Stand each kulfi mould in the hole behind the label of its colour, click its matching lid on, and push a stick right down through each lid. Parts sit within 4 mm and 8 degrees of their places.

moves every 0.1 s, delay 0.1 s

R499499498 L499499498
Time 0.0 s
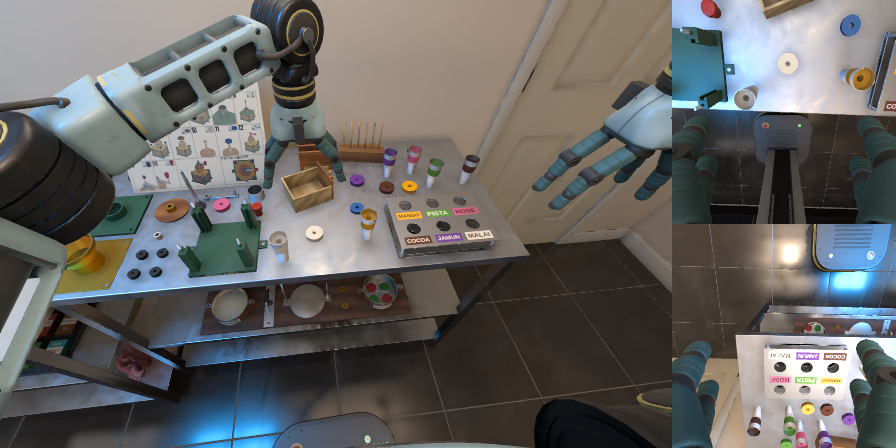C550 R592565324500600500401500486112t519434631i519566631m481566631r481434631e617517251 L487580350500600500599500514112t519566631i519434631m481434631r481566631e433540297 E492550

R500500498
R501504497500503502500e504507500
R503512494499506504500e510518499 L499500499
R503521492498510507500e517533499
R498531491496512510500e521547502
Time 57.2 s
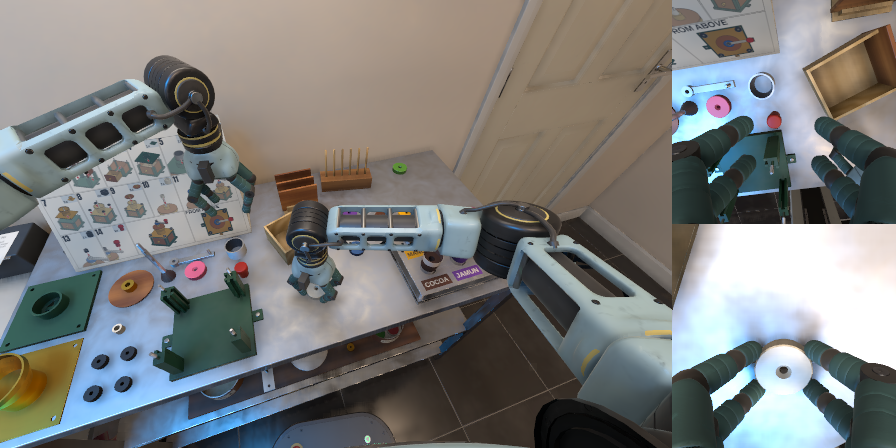C550 R490642324500600500593500463033t518475631i519524631m481524631r481476631e565578310 L449596347500600500599500514048t519532631i519468631m481468631r481532631e403549286 E492550

Rt500525489i500462479m500463480r500537480
Rt500525489i500462479m500464480r500537480
R502492499501501500500t500523490i500464480m500465481
R504478499t499522491
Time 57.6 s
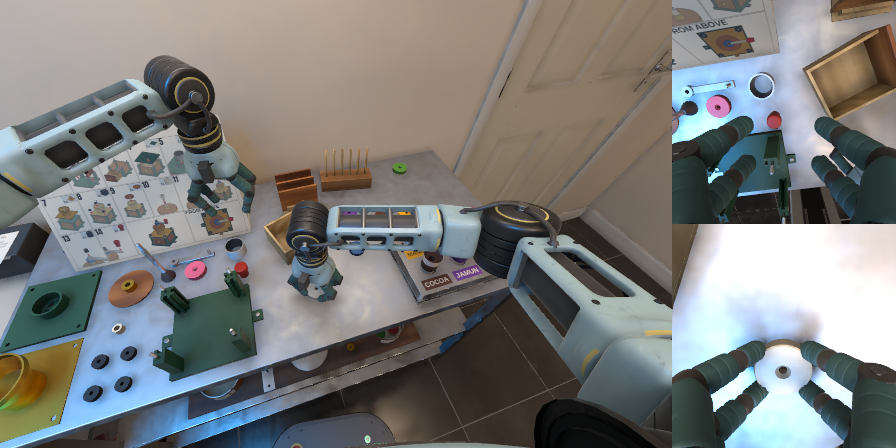C550 R490642324500600500593500463025t519479629i519520630m481520629r481479630e565578310 L449596347500600500599500514048t519532631i519468631m481468631r481532631e403549286 E492550

R512463500502502500500
R523453502503502499500
R537453504503503498500
R548459505503503498500
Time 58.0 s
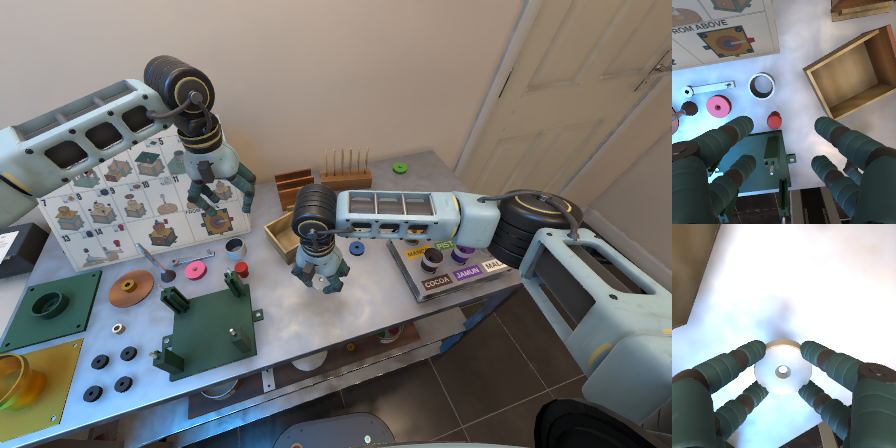C550 R495630324501600503592501461025t520479629i519520630m481519629r481479630e569574311 L449596347500600500599500514048t519532631i519468631m481468631r481532631e403549286 E492550

R556467506503503498500
R560474507503503498500
R562479508503503498500
R564483508503503498500e550483476
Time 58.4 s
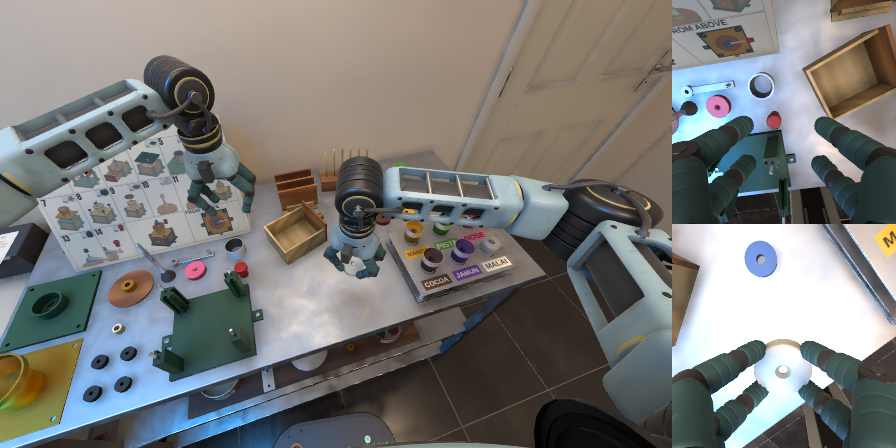C550 R513619327502600507591501458025t520479629i519520630m481519629r481479630e585567308 L448596347500600500599500514048t519532631i519468631m481468631r481532631e403549286 E492550

R564486508503503498500
R565488507503503497500
R565488507503503497500
R565488507503503497500
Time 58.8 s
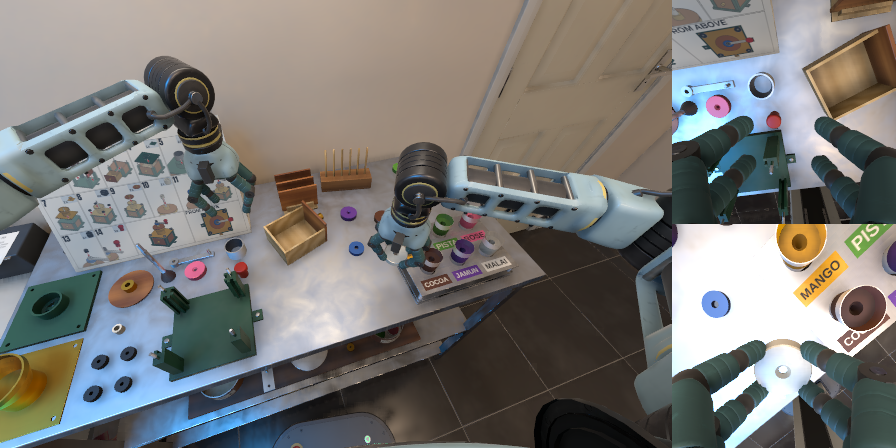C550 R535614330504599511589501455025t520479629i519520630m481519629r481479630e602562298 L448596347500600500599500514048t519532631i519468631m481468631r481532631e402549286 E492550

R565489508503503497500
R565489508503503498500
R564489508503503498500
R564489507503503498500
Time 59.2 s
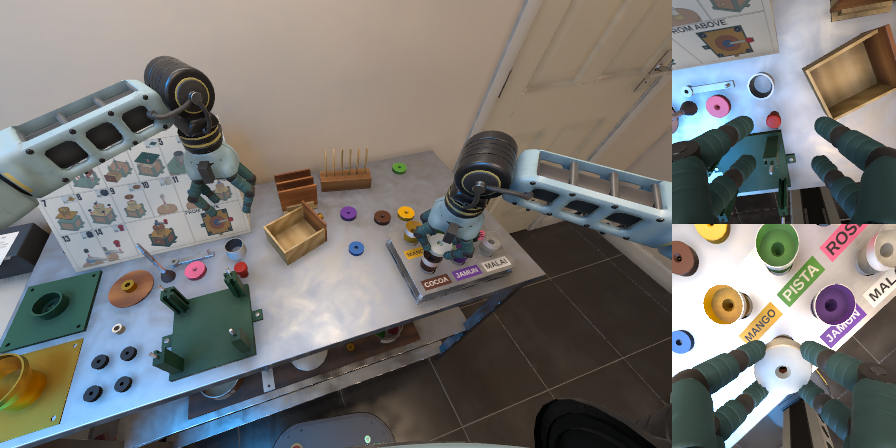C550 R557611333507599514588501452025t520479629i519520630m481520629r481479630e616558284 L448596347500600500599500514048t519532631i519468631m481468631r481532631e402549286 E492550

R563491507503503497500
R562496507503503497500
R553503506503503497500
R539513504503502498500
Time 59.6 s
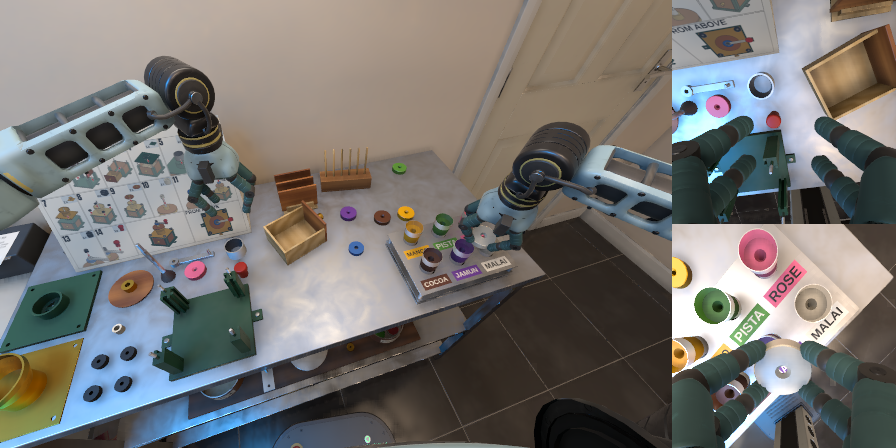C550 R579608336509598517586501449025t520479629i519520630m481520629r481479630e623555270 L448596347500600500599500514048t519532631i519468631m481468631r481532631e402549286 E492550

R524516502i501465480m501466481r501536480
Ri501465480m501466481r501536480
Ri501465480m501466481r501536480
Ri501465480m501466481r501536480
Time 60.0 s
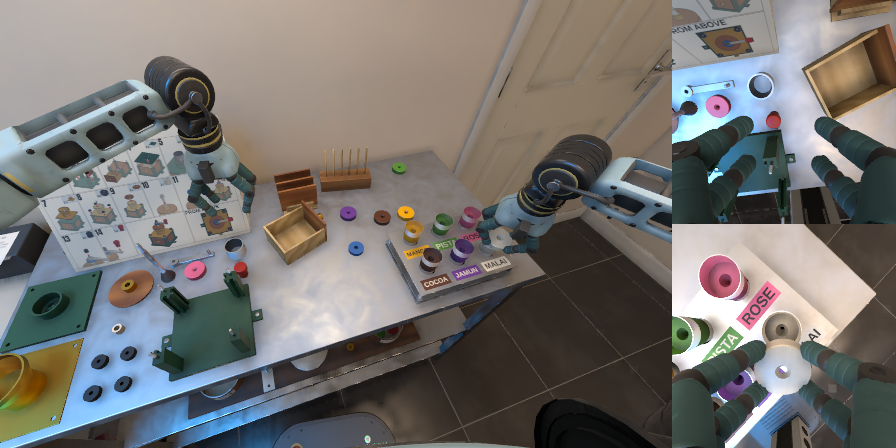C550 R587613337511598519585501448025t520479629i519520630m481520629r481479630e625554264 L448596347500600500599500514048t519532631i519468631m481468631r481532631e402549286 E492550

Ri501465480m501466481r501536480
Ri501465480m501466481r501536480
Rt498521492i502465480m502466482r502536480
Ri502465480m502466482r502536480
R498499499i502465480m502466481r502536480
Ri502465480m502466481r502536480
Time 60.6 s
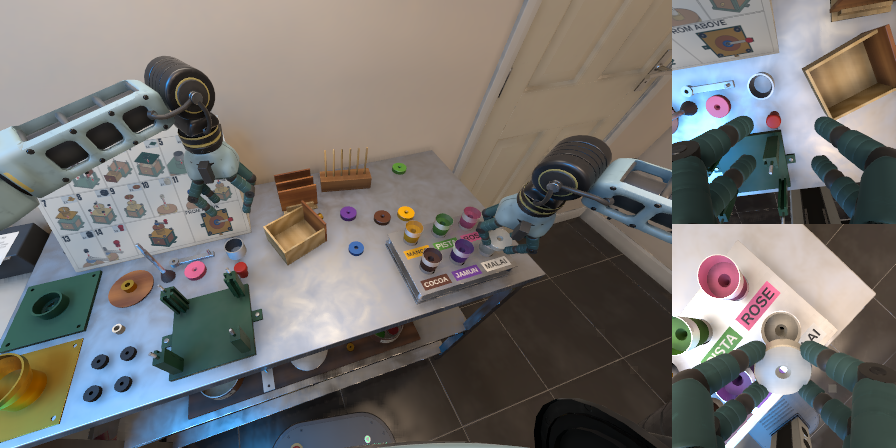C550 R587613337511598519585501448025t519479629i519520630m481520630r481479630e625554264 L448596347500600500599500514048t519532631i519468631m481468631r481532631e402549286 E492550

Ri502465480m502466481r502536480
Ri502465480m502466481r502536480
Ri502465480m502466481r502536480
Ri502465480m502466481r502536480
Ri502465480m502466481r502536480
R499500500500501499500i502465480m502466481r502536480
R502505505502501498500i502465480m502466481r502536480
R504510510503501497500i502465480m502466481r502536480
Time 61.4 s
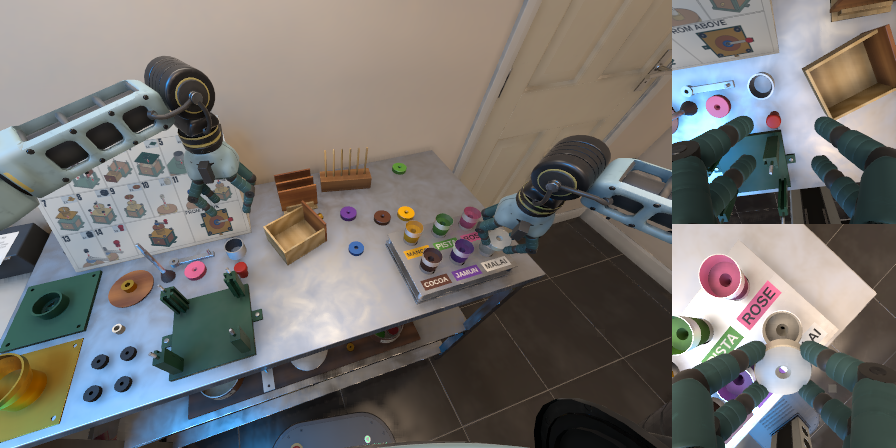C550 R587613337511597519585500448025t519479629i519520630m481520630r481479630e625554264 L448596347500600500599500514048t519532631i519468631m481468631r481532631e402549286 E492550

R506512512502500497500i502465480m502466481r502536480
R506511511i502465480m502466481r502536480
R506507510i502465480m502466481r502536480
R506504509i502465480m502466481r502536480
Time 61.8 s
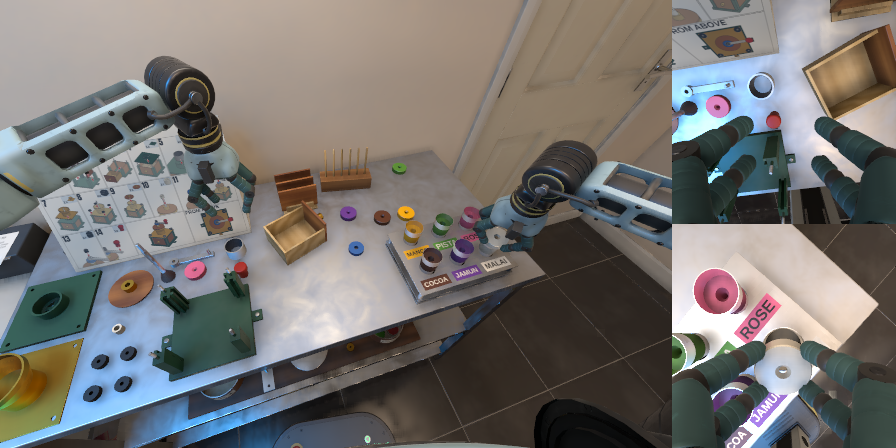C550 R589616341514597521585499447025t519479629i519520630m481520630r481479630e624555266 L448596347500600500599500514048t519532631i519468631m481468631r481532631e402549286 E492550

R504502506501500500500i502465480m502466481r502536480
R502502503500500500500i502465480m502466481r502536480
R501502501495500503500i502465480m502466481r502536480
R501501501488500507500i502465480m502466481r502536480
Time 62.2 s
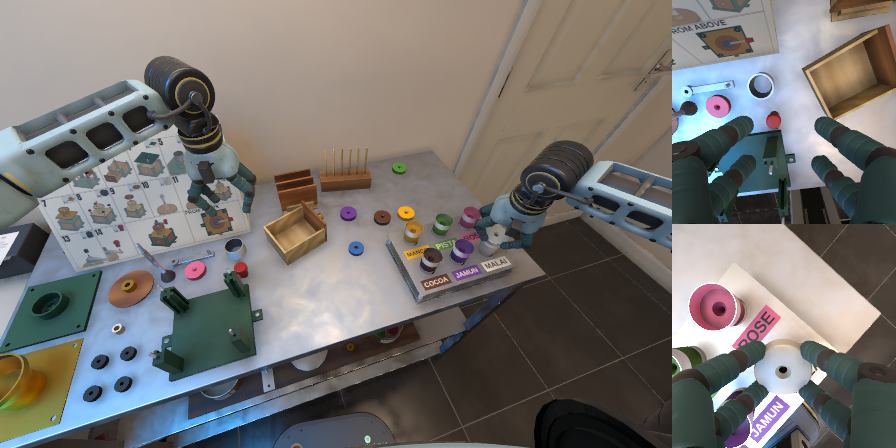C550 R590618343514597521585499447025t519479629i519520630m481520630r481479630e624556268 L448596347500600500599500514048t519532631i519468631m481468631r481532631e402549286 E492550

R501501502484500510500i502465480m502466481r502536480
R500502501483500511500i502465480m502466481r502536480
R499505500488500508500i502464480m502466481r502536480
R499509498i502464480m502466481r502536480
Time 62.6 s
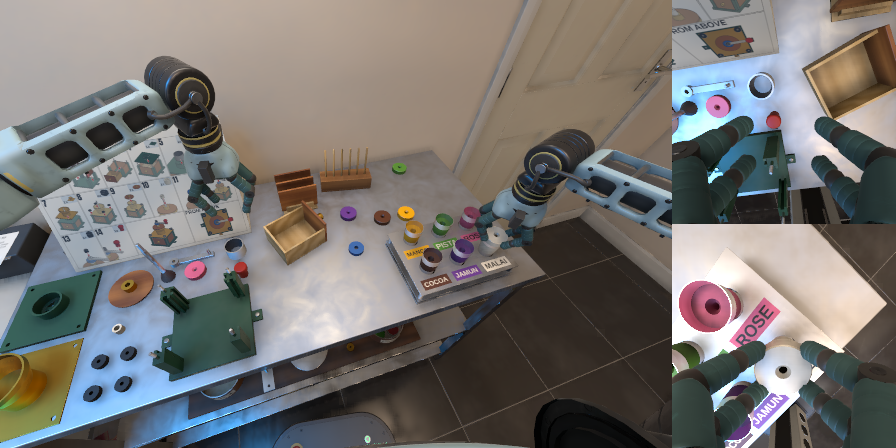C550 R591619344505600505585499447025t519479629i519520630m481520630r481479630e622557272 L448596347500600500599500514048t519532631i519468631m481468631r481532631e402549286 E492550

R500512497498500501500i502464480m502466481r502536480
R500513497i502464480m502466481r502536480
R500514498i502464480m502466481r502536480
R500513499t499522491i500465481r500535481
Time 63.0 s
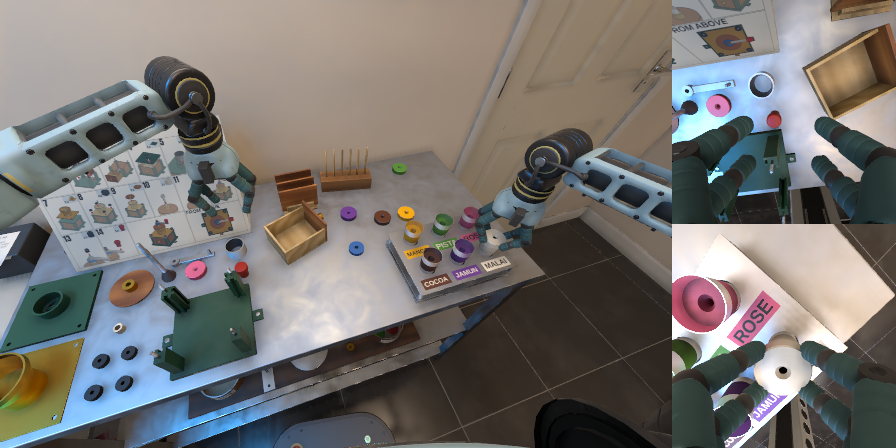C550 R591621344501600500585499447025t519479629i519520630m481520629r481479630e622558275 L449596348500600500599500514048t519532631i519468631m481468631r481532631e403550287 E492550

hold
hold
hold
R500507499 L490511497500499500500
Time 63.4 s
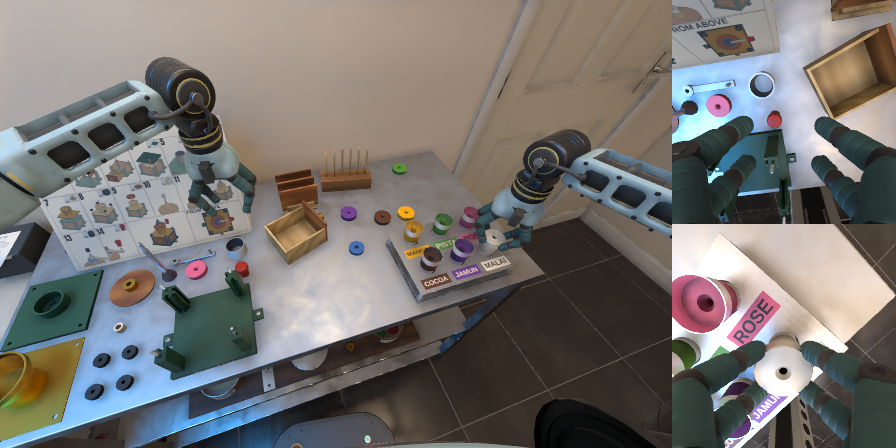C550 R591621345501600500585499447025t519479629i519520630m481520629r481479630e622558275 L448597348500600500599500514048t519532631i519468631m481468631r481532631e403550288 E492550

R500503499t499517494i500472487m500473487r500528487 L478523493500498500500
R500501499t500506498i500490497m500490497r500510497 L465537488500497500500
R500501499t500499500i500501500m500501500r500499500 L459543485500497500500
R500500498t500497500i500503500m500503500r500497500 L455547482499497500500
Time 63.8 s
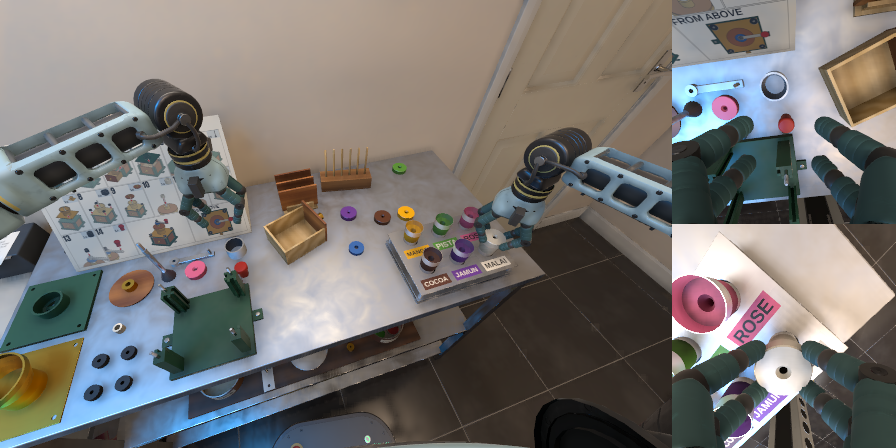C550 R591620344501600499585499447027t520478629i519521630m481521630r481479630e621558275 L440605345500600500599500516048t519532631i519468631m481468631r481532631e398552283 E492550

R500498498t500495500i500504500m500504500r500495500 L454547482500497501500
R500490498t499491501i500509501m500509501r500491501 L453548482500496501500
R501481501t499490502i500510501m500511501r500490501 L456548483500496501500
R506477509t499494502i500508501m500508501r500493501 L464546486
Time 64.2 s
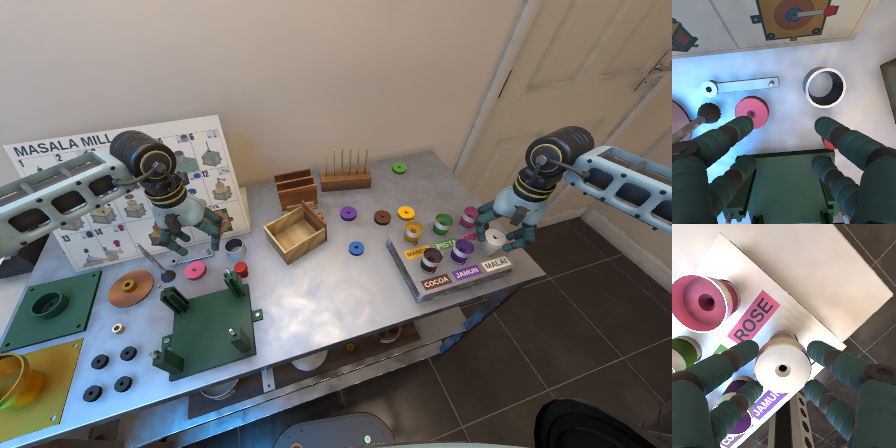C550 R591619343501600499585499447040t519471630i519528630m481527630r481472630e621558274 L425621339500600500598500520048t519532631i519468631m481468631r481532631e389558273 E492550

R513479520t499498501i500503501m500503501r500497501e494496514 L476540490500498500500
R518487528501500500500t500501500 L487527495
R519492530t500501500
R513497521501500500500 L499504499
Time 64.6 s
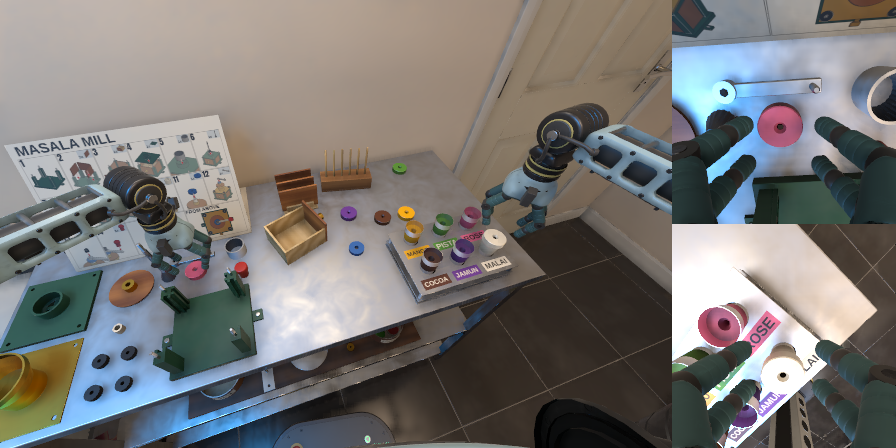C550 R595613351501600500585499447049t519467631i519533631m481532631r481467631e620556277 L417634337500600500598500522048t519532631i519468631m481468631r481532631e386563268 E492550

R507498510 L500500498
hold
hold
hold
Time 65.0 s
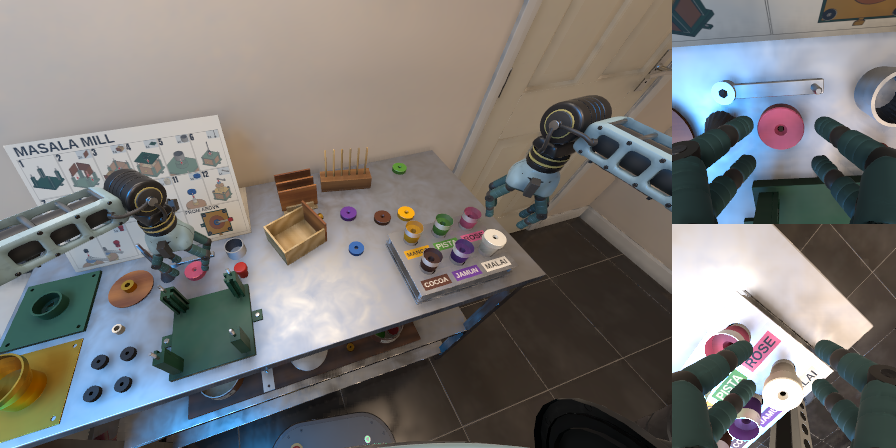C550 R598612355501600500585500447048t519468631i519532632m481532631r481467631e618557280 L417634336500600500597500522048t519532631i519468631m481468631r481532631e385563268 E492550

hold
hold
L499507499
L499514499
L499520499
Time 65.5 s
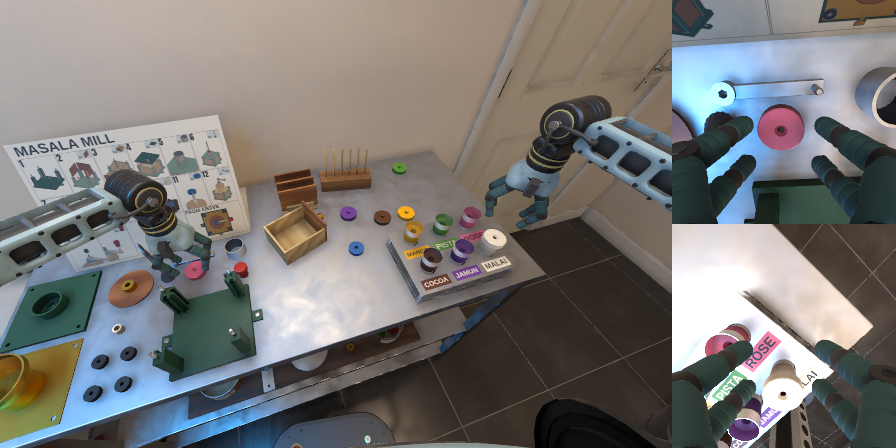C550 R598612355501600500585500447048t519468631i519532632m481532631r481467631e618557280 L417636336500600500597500522048t519532631i519468631m481468631r481532631e385563268 E492550

L499520499t500494500i500506500m500506500r500494500
L500515499t500497499i500504499m500504499r500496499
L500509499t500488498i500518496m500518496r500482496
Lt500495500i500505500m500505500r500495500
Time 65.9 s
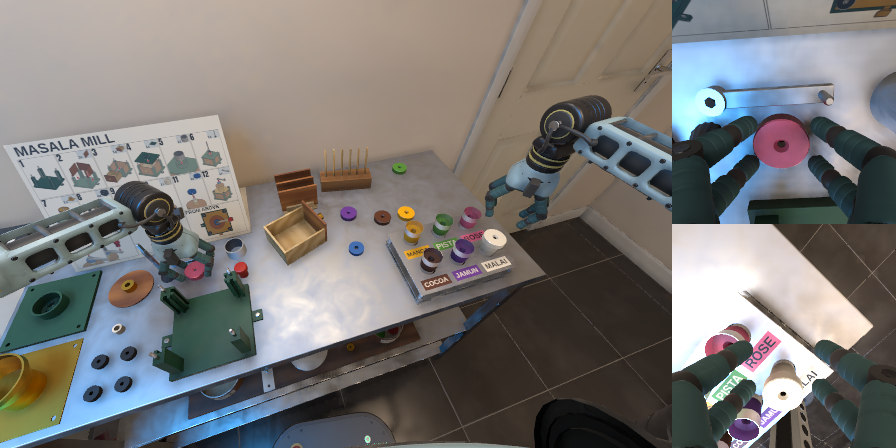C550 R598612355501600500585499447048t519468631i519532632m481532631r481467631e618557280 L417642336500600500597500522040t519528631i519472631m481472631r481528631e387566269 E492550

Li500504501m500504501r500496501
Lt500495499i500509498m500508498r500491498
Lt500484494i500525490m500525490r500475490
Lt500475489i500538480m500537480r500463480
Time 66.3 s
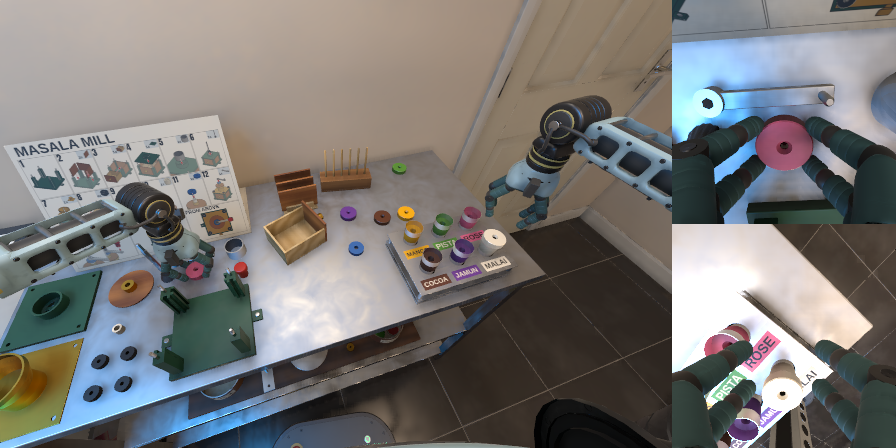C550 R598612355501600500585500447048t519468631i519532632m481532631r481467631e618557280 L416642337500600500598500522031t519524631i519477631m481477631r481523631e386566269 E492550

Lt500475489i500537480m500537480r500463480
L501492499501500500500t499477490
L504477500502501500500
L514463502504503500500m500534481
